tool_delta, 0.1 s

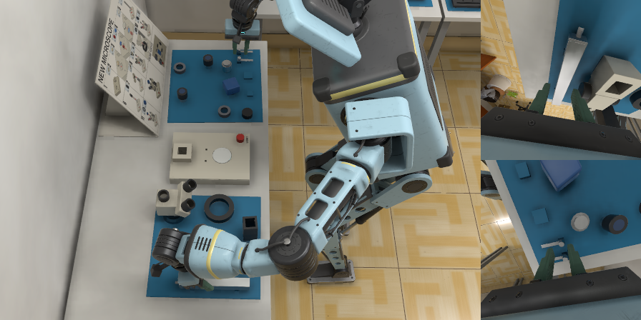R 10 1523 1444, -5 100 0, -100 -5 -1, 26. L -73 1518 620, 42 91 -1, 2 0 100, 42. Base. Camera 1585, 1 84 55, 100 -1 0

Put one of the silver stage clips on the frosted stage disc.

R501501509500500500500 L500500500 B500500500
